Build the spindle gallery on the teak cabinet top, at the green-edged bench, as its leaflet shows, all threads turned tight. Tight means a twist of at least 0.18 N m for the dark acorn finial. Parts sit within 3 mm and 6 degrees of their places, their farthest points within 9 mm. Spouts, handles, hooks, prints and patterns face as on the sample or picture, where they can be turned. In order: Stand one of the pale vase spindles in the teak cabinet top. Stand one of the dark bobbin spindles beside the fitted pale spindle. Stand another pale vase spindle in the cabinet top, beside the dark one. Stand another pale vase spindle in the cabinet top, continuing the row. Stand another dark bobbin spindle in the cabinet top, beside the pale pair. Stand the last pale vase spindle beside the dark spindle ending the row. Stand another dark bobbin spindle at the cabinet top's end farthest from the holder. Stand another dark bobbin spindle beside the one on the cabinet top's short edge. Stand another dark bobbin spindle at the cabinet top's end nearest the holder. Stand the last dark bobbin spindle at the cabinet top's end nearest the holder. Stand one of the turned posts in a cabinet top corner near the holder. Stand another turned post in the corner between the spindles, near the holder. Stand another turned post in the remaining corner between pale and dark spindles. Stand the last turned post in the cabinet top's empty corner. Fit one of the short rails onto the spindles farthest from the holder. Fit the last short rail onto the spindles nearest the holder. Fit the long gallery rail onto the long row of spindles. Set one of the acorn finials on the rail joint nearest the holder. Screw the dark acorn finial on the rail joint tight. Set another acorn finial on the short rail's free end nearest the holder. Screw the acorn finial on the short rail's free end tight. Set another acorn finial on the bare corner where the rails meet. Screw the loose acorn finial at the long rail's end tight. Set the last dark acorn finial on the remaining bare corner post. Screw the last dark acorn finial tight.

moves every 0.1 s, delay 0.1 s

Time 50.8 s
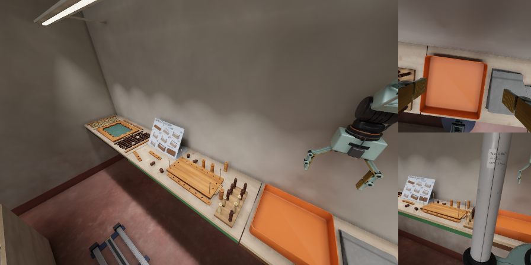C530 R655625357500600500581500441176e601470279 E536530

hold
B500502501
B500506502
B500513504
B500520506
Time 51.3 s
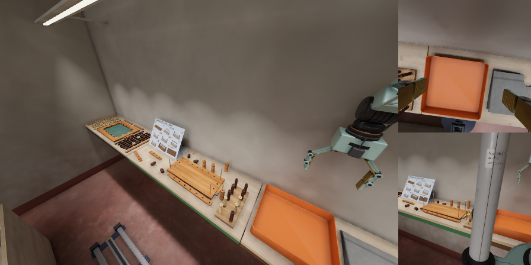C530 R655625357500600500581500441176e602470278 E536530

B500527508
B500533510
B501539512
B501545514
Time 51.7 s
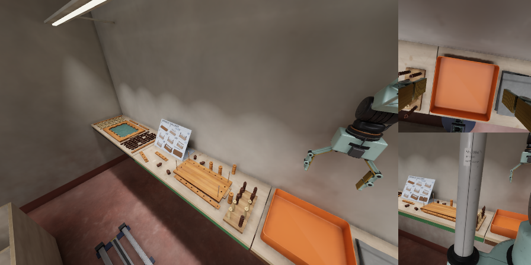C530 R655625357500600500581500441176e603470277 E536530

B501550516
B502554517
B503558518
B504562519
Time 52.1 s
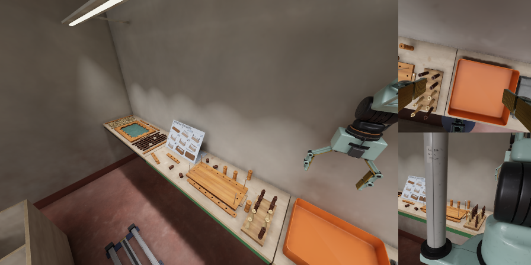C530 R655625357500600500581500441176e604470276 E536530

B506566520
B507569521
B507570522
B509570522
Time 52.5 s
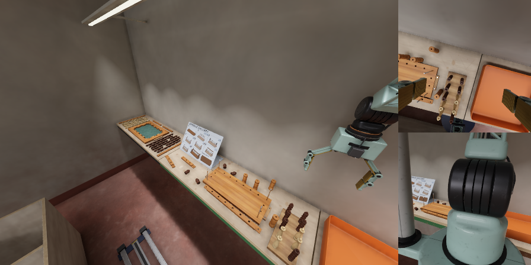C530 R655625357500600500581500441176e604470276 E536530

B511571522
B511571522
B512570522
B513568521
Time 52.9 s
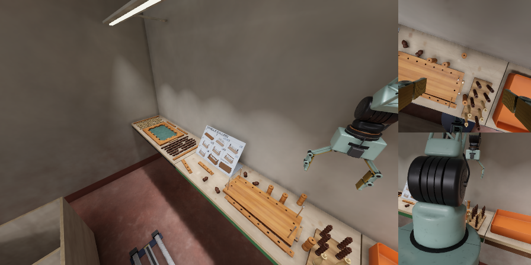C530 R655625357500600500581499441176e605470276 E536530

B514566521
B515563520
B514560519
B514556518
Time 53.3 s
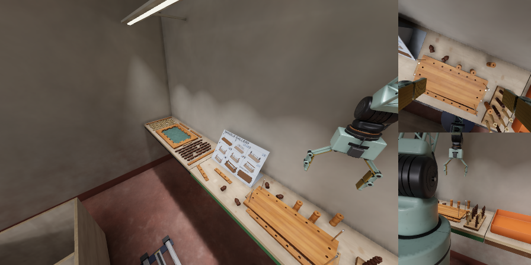C530 R655625357501600500581499441176e603470276 E536530

B514552517
B513546515
B513541513
B512536512
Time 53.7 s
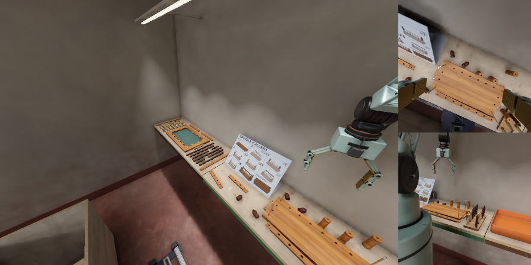C530 R655625357501600500581499441176e603470277 E536530

B509530510
B507524508
B506517506
B504511503
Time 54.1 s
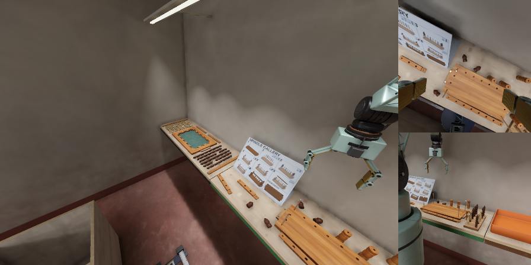C530 R655625357501600499581499441176e601470279 E536530

hold
hold
hold
hold
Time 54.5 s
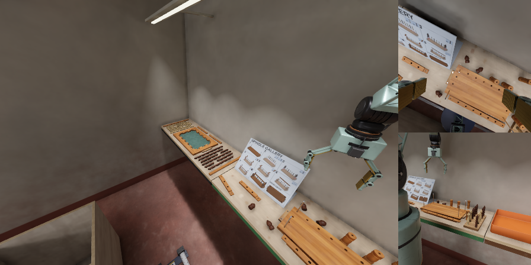C530 R655625357500600500581500441176e601470279 E536530

hold
hold
hold
Re499502498
hold
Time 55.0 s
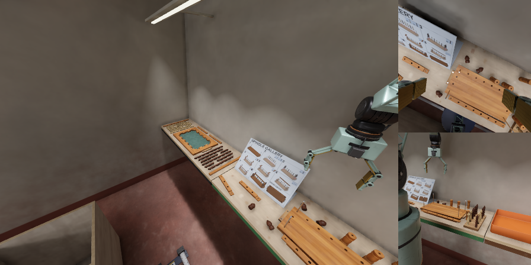C530 R655625357500600500581500441176e601470279 E536530

R500499500e497506497
Re497507495
Re496509495
Re496508495
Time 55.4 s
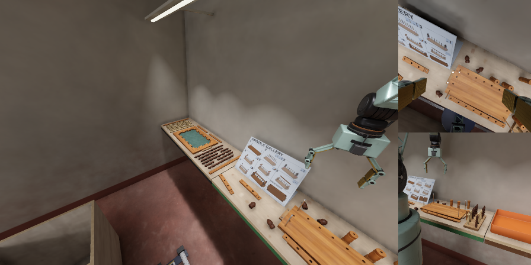C530 R655621357500600500581500441176e600468278 E536530

Re496510495
Re496512494
Re496513494
Re495514493
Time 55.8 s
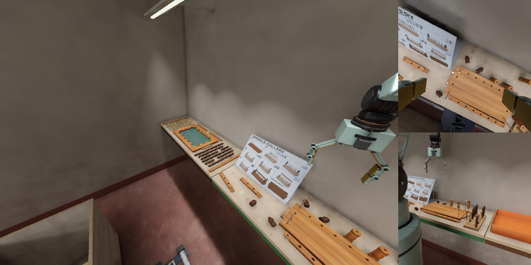C530 R655615357500600500581500441176e599466275 E536530

Re495515493
Re495516493
Re495516493
R500500500e496517494
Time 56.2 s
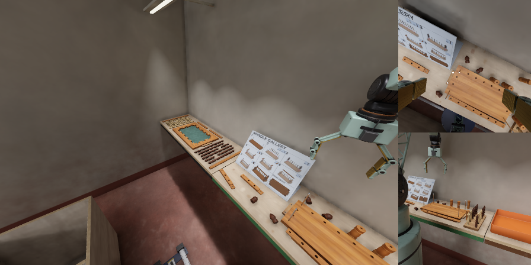C530 R655606357500600500581500441176e596463272 E536530

Re496517494
Re496517494
Re496517494
Re496517495
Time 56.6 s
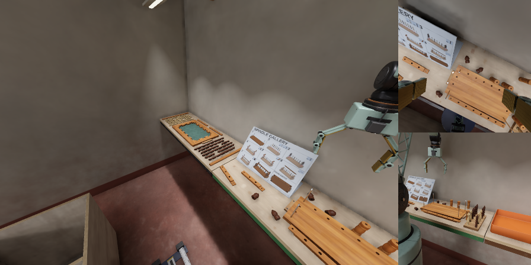C530 R655597357500600500581500441176e594461269 E536530

Re497517495
Re497518495
Re496518495
Re497518495
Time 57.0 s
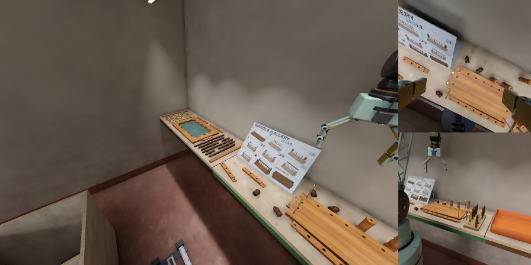C530 R655588357500600500581500441176e593460266 E536530

Re497518496
Re497519496
Re497520496
R500501500e497520496
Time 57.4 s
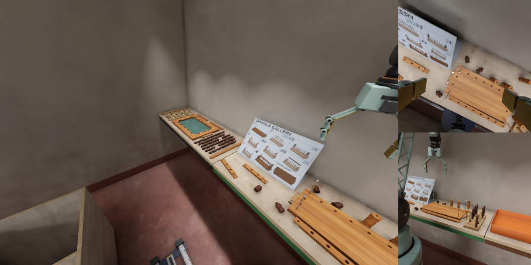C530 R655579357500600500581500441176e591458264 E536530

Re498520497
Re498518497
Re498515498
Re499512499
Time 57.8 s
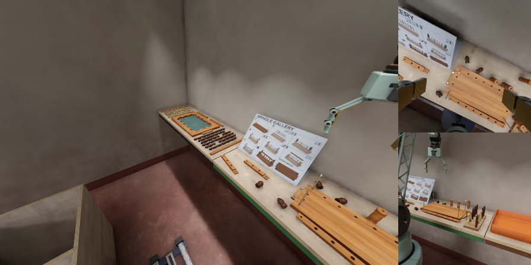C530 R655571357500600500581500441176e590458262 E536530

R500501500e499511499
Re500509500
Re500507500
hold
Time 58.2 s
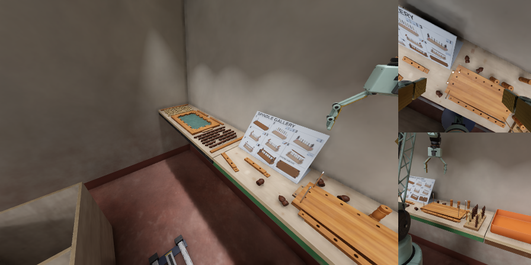C530 R655566357500600500581500441176e589458261 E536530

Re500504500
hold
hold
hold
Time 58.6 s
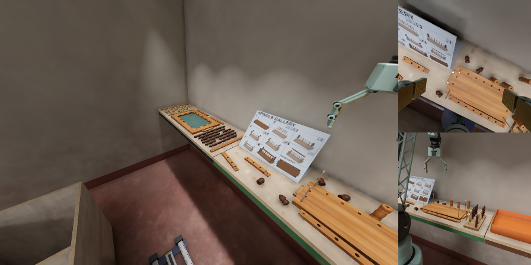C530 R655565357500600500581500441176e589458261 E536530

R500501500
hold
hold
E487498
E462493
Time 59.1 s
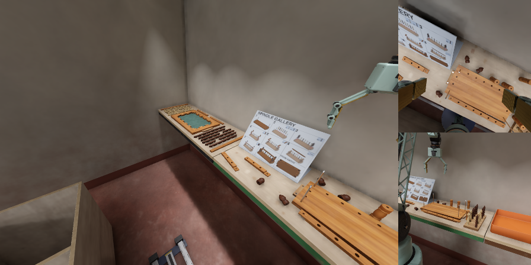C530 R655565357500600500581500441176e589458261 E536530

E428487
E396481
E372477
E360474
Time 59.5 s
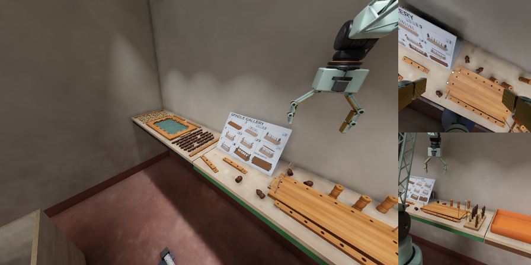C528 R620566389500600500592500462176e578459281 E523528

E362475
E379478
E409483
E446490
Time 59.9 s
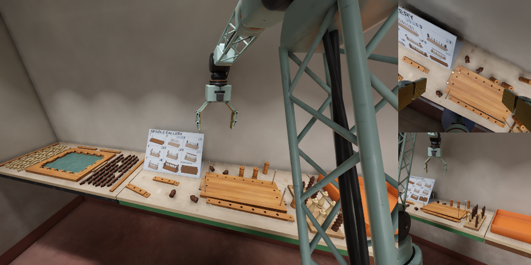C522 R524568426500600500599500512176e541461311 E493523

hold
hold
hold
hold
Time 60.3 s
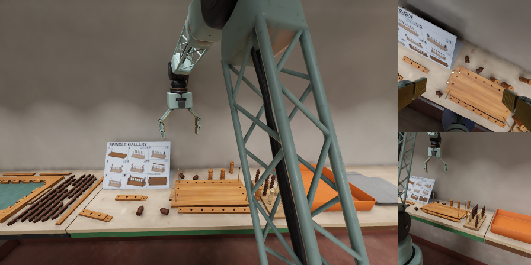C520 R474569426500600500593500536176e519462319 E479520

hold
hold
R508503499500501500460
R518506497500501500460
R532510494500502500460
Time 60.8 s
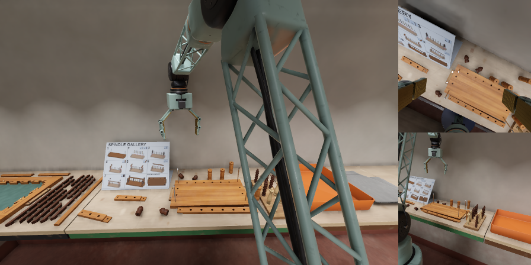C520 R476570425500600500594500535176e519462318 E479520

R542513492500503500500
R549515491500503500460
R551516491500504499460
R552517491500504499460
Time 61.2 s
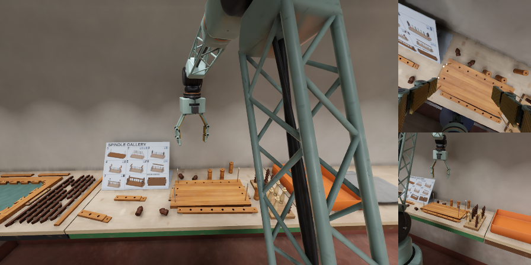C520 R494576422499600500595501532129e526459314 E479520

R553517491500504499460
R554517490500504498460
R552517491500504498460
R552516490500503498460
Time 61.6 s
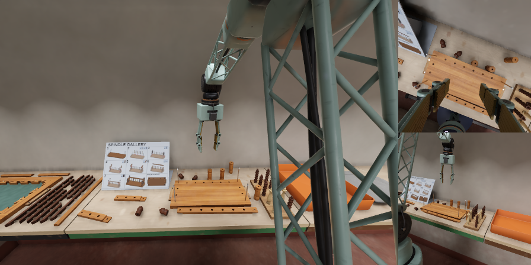C520 R516584418498600500597501526071e535457310 E479520

R553516491500503498468
R553517491500504498500
R553517491500504498500
R552517491500504497500
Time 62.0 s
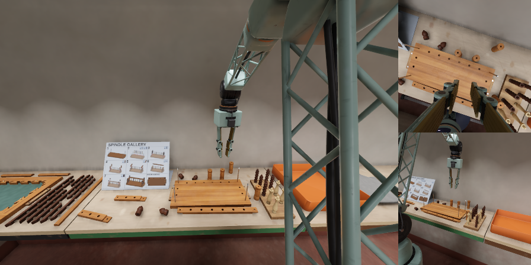C520 R538591414498600500598502521032e542456307 E479520

R552517491500504497500
R552516491499503498500
R553517491499503498500
R553517491500504498500
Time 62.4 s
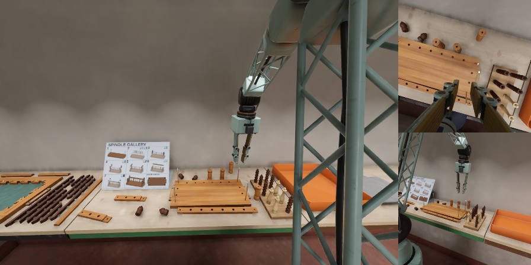C520 R560598410498600500599502516032e550456307 E479520

R553517490500504497500
R553517491500504497500
R552517492500504497500
R553517491500504498500
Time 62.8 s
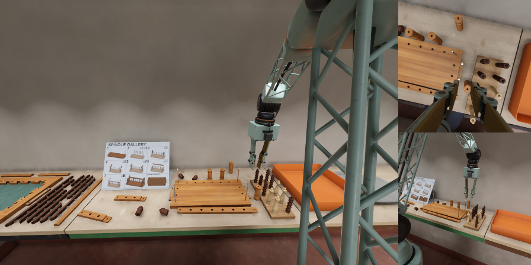C520 R582605406498600500599502510032e558457309 E479520

R552517491500503498500
R551517492500503497500
R547516492499503497500
R536511494
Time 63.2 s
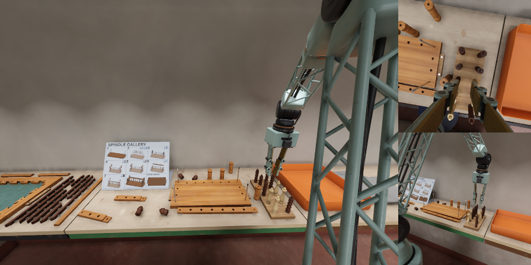C520 R604613402498600500600502505032e568459313 E479520

R524508497500502498500
R511503499
R504501500
hold
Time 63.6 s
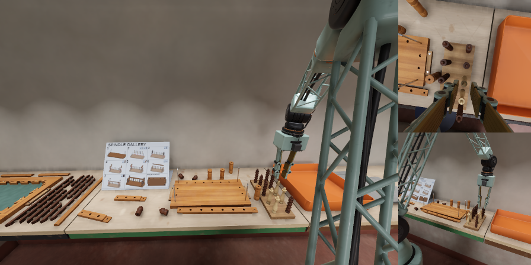C520 R613615401499600500600501503032e573461315 E479520

hold
R499504500
R498509499
R499514499
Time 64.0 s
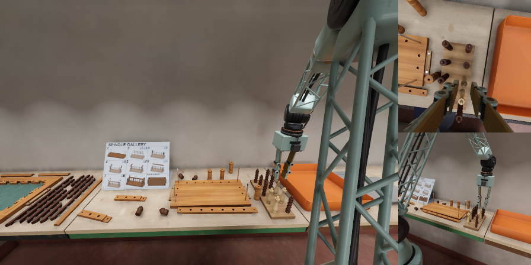C520 R613617401500600500600500503032e573461315 E479520

R500515500500500499500
R500515500
R499512500
R500507500
